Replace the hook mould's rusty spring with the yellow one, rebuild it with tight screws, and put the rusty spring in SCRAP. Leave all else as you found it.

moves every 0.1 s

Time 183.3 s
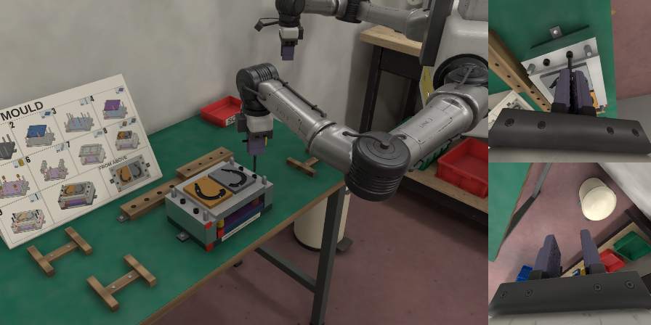C534 R539641629500600500496500600031e600612680 L509646486499600499526500403006e563614426

L500509500
L500506500
L500504500
L500504500
L500504500
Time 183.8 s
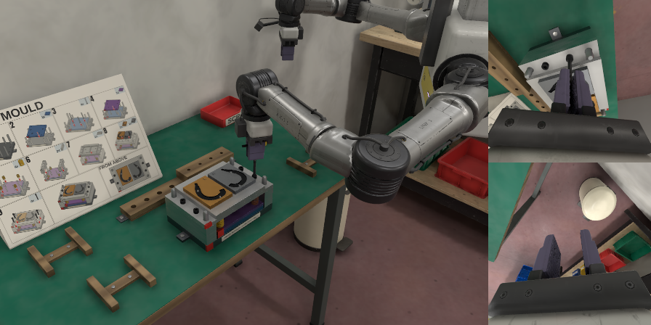C534 R539641629500600500496500600031e600612680 L509649486499600499526499403006e563615426

L500504500
hold
hold
L500500500500486500500
L500500500500472500500
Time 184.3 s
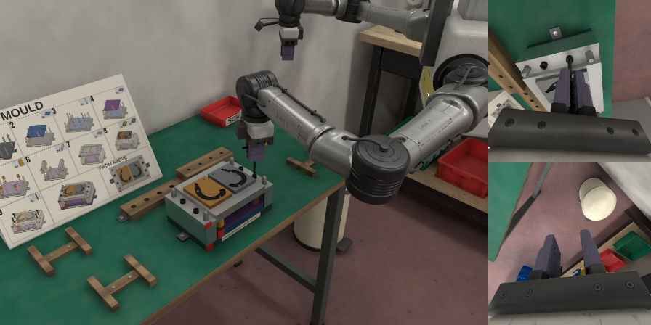C534 R539641629500600500496500600031e600612680 L509650486499600499539500408006e563616426

L500500500500459500500
L500500500500450500500
L500500500500446500500e500498500
L500500500500445500500
L500500500500445500500
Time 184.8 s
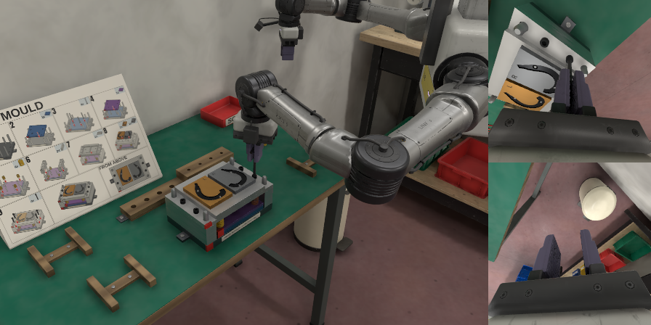C534 R539641629500600500496500600031e600611680 L509650486500600499598500479006e563616426

L500500500500445500500
L500500500500445500500
L500500500500445500500
L500500500500445500500e499499501
L500500500500445500500
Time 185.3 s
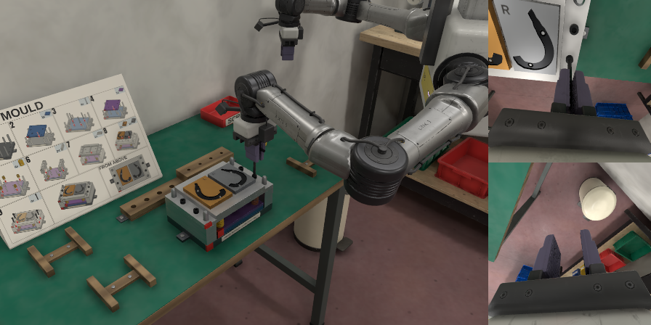C534 R539641629500600500496500600031e600612680 L509650486501600499567500574006e563617427

L500500500500446500500
L500500500500446500500
L500500500500445500500e500500500
L500500500500445500500
L500500500500445500500
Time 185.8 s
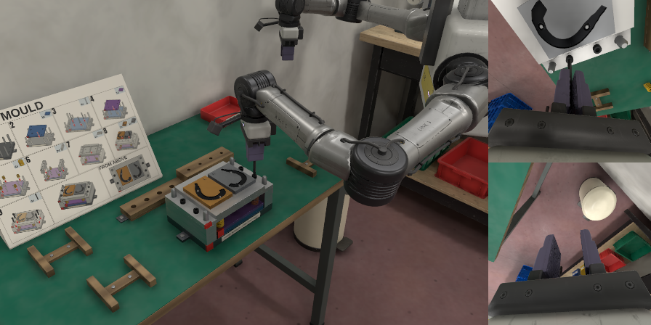C534 R539641629500600500496500600031e600612680 L509649486501600500470500595006e563617427

L500500500500445500500e501500499
L500500500501445500500
L500500500501445500500
L501500500500445500500
L501500501500447500500e501500499
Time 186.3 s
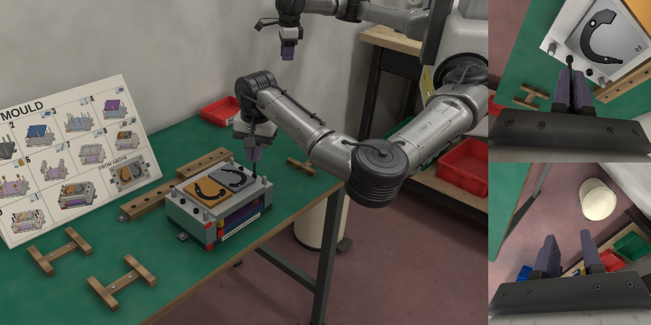C534 R539641629500600500496500600031e600612681 L509649486500600501402500522006e563618426

L500500500500458500500
L500500500500472500500
L500500500500485500500
hold
hold
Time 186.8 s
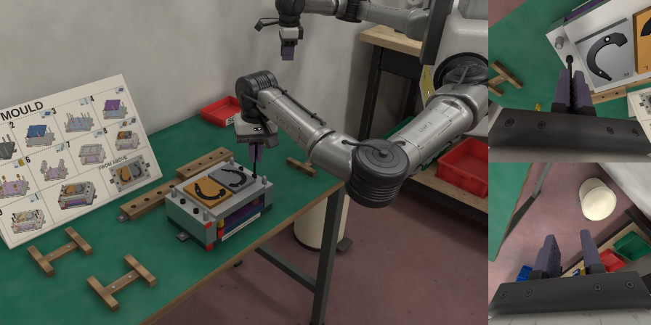C534 R539641629500600500496500600031e600611681 L509649486500600501401500486006e563618426

L500497500500501500500
L500493500500504500500
L500493500500515500500
L500497500500528500500
L500499500500542500500e499495500
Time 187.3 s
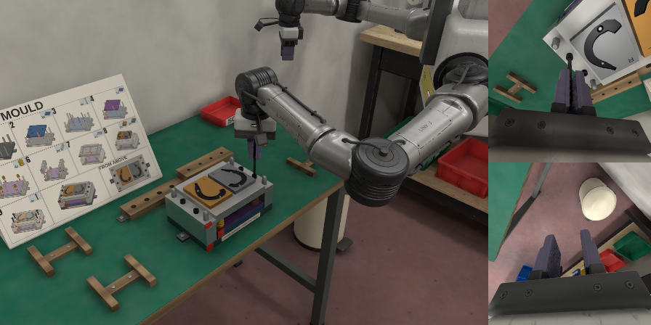C534 R539641629500600500496500600031e600611681 L509647486500600501401500517006e563617427

L500500501500553500500
L500500500500557500500
L500500500500557500500
L500500500500558500500
L500500500499558500500
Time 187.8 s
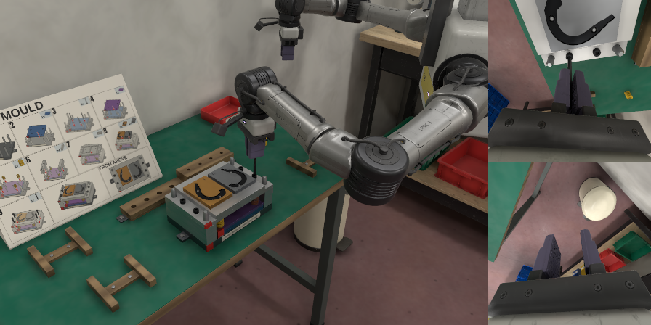C534 R539641629500600500496500600031e600612680 L509647486501600500469500595006e563617427

L500500500499558500500e499498501
L500500501500558500500
L500500500500558500500
L500501500500558500500
L500500500500558500500e500498500
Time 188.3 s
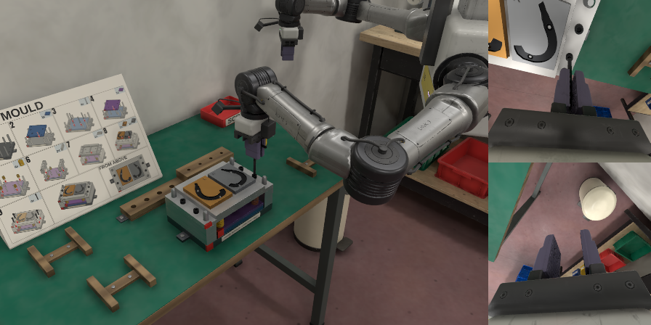C534 R539641629500600500496500600031e600612680 L509648486500600500571500571006e563617427

L500500500500558500500
L500500500500558500500
L500500500499558500500
L500499500499558500500e501496498
L500500500500558500500
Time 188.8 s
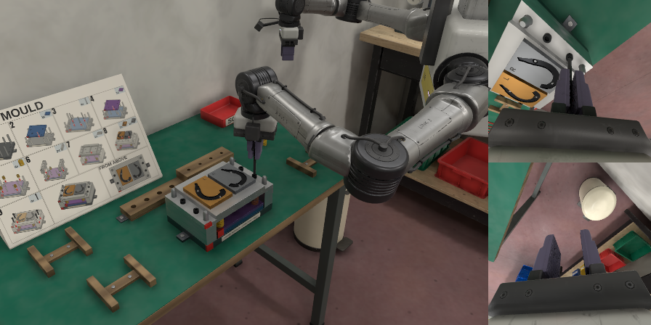C534 R539641629500600500496500600031e600612681 L509648486500600499595500469006e563615427

L500500500500558500500
L500500500500558500500
L500500500500558500500
L500500500500558500500
L500500500500558500500e501497499
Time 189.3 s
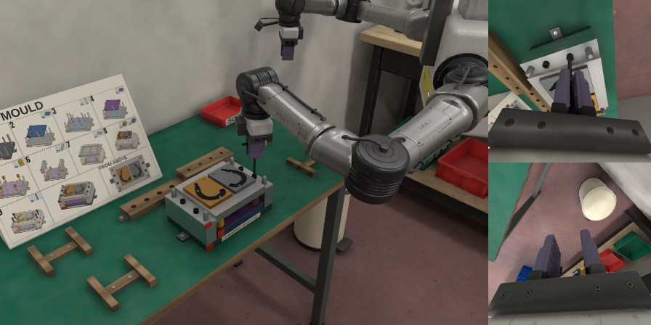C534 R539641629500600500496500600031e600612680 L509648486499600500515500401006e563616426

L500500499500555500500
L500500499500544500500
L500500500500530500500
L500500500500516500500
L500501500
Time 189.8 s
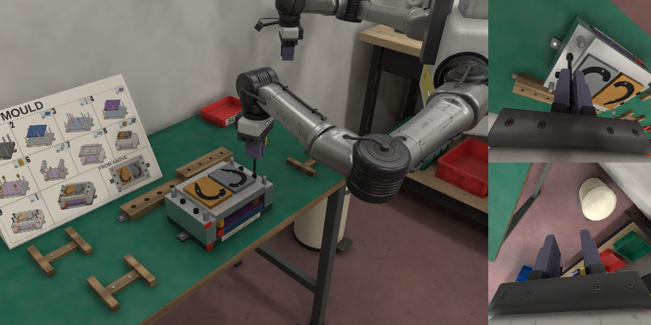C534 R539641629500600500496500600031e600611681 L509648486499600500457500410006e563615426

L500502500
L500503500
L500504500
L500504500
hold
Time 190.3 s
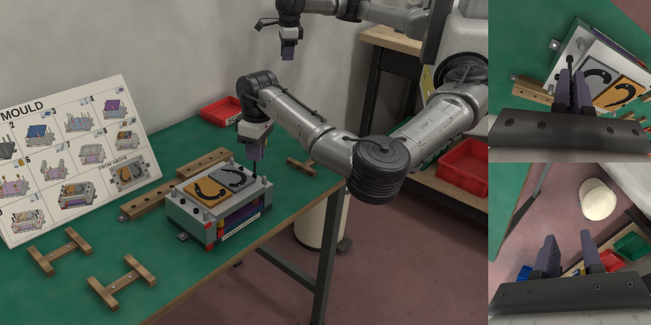C534 R539641629500600500496500600031e600611681 L509649486499600500457500410006e564616426

hold
L500500500
hold
L500500500500498500500
L500500500500486500500
L500500500500472500500
L500500500500458500500e500498499
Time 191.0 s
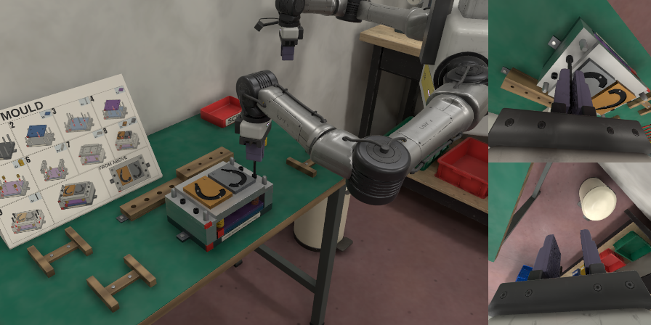C534 R539641629500600500496500600031e600611681 L509649486499600500477500403006e564616426

L500500500500447500500
L500500500500443500500
L500500501500442500500
L500500501500442500500
L500500500500442500500
